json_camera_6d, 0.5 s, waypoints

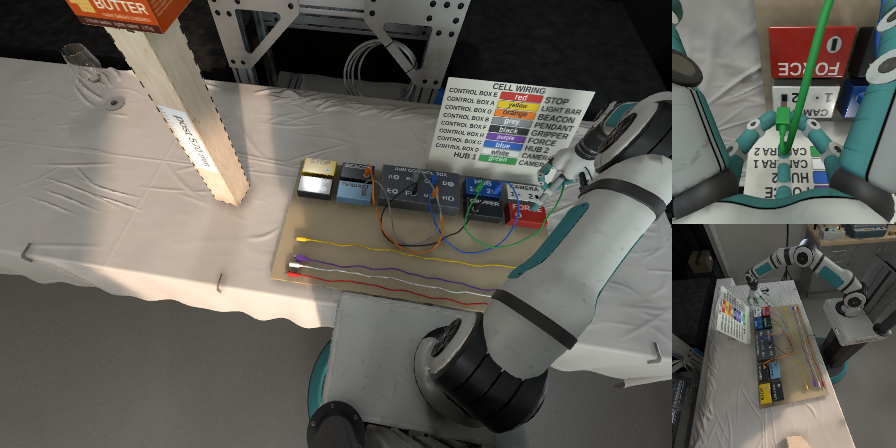R 638 -109 909, -1 50 87, -45 -78 44, 112, tips 0 -118 127, 112 -37 129, 9 9 143, -36 50 147, -13 -6 143. Base. Camera 870, 0 -47 -88
{"arm": {"position": [0.638, -0.109, 0.909], "rotation": [-0.895, 0.384, -0.228, -0.447, -0.777, 0.443], "gripper": 0.112, "thumb": [0.000, -0.118, 0.127], "index": [0.112, -0.037, 0.129], "middle": [0.009, 0.009, 0.143], "ring": [-0.036, 0.050, 0.147], "little": [-0.013, -0.006, 0.143]}, "base": [0.000, 0.000, 0.000]}

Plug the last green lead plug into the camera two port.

{"arm": {"position": [0.638, -0.108, 0.922], "rotation": [-0.894, 0.386, -0.226, -0.447, -0.777, 0.443], "gripper": 0.098, "thumb": [0.000, -0.118, 0.127], "index": [0.112, -0.037, 0.129], "middle": [0.000, 0.002, 0.136], "ring": [-0.036, 0.050, 0.147], "little": [-0.002, 0.000, 0.137]}, "base": [0.000, 0.000, 0.000]}
